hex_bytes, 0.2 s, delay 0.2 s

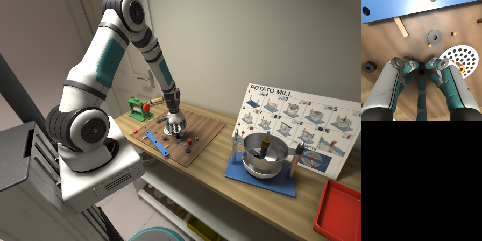R -79 598 763, 0 100 0, 48 0 88, 36, tips 0 -26 147, 25 -8 147, 15 21 147, -15 21 146, -25 -8 147. Base. Camera 1650, -5 56 83, 100 10 0

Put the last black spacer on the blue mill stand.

80A80083A800800800C61800800800800800800800800800800800800800800800800800800
